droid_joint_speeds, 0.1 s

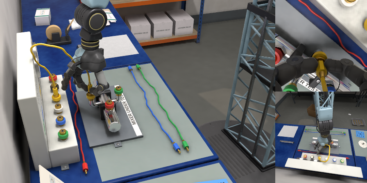R joints 6 70 5 92 -16 13 70, 762 -12 896, 11 2 -99, 51 -86 4, 9, tips 0 -17 154, 30 94 176, 0 15 158, -30 95 176. Torso joints 819. Base. Camera 998 957 1574, -33 -75 -57, -91 40 0

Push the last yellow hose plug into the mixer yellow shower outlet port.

[0.00, -0.01, 0.00, 0.01, 0.00, -0.01, 0.00, 1.00, 0.000, 0.000, 0.000, 0.000, 0.000, 0.000, 0.000, 0.000, 0.000, 0.000, 0.000, 0.000, -0.001, 0.000, 0.000, 0.00]
